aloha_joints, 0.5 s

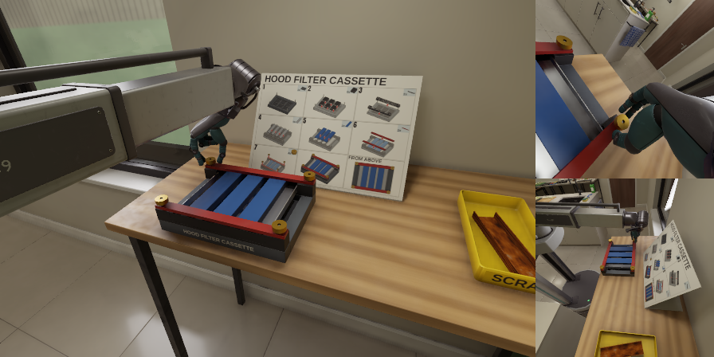R joints 19 87 250 34 -100 -111, 719 -134 84, 1 -2 -100, -6 100 -2, 32, tips 15 24 122, 24 72 123, 6 71 123, -9 31 78, -18 32 70. Torso joints 710. Base. Camera 35 -387 425, 86 13 -50, 11 -99 -6
[0.337, 1.512, 0.250, 0.587, -1.741, -1.935, 0.35, 0.015, 0.024, 0.122, 0.024, 0.072, 0.123, 0.006, 0.071, 0.123, -0.009, 0.031, 0.078, -0.018, 0.032, 0.070, 0.710, 0.000, 0.000, 0.000]

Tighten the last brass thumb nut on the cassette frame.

[0.298, 1.514, 0.286, 0.484, -1.938, -2.236, 0.08, 0.015, 0.027, 0.122, 0.023, 0.067, 0.123, 0.006, 0.063, 0.123, -0.009, 0.031, 0.077, -0.018, 0.032, 0.070, 0.710, 0.000, 0.000, 0.000]
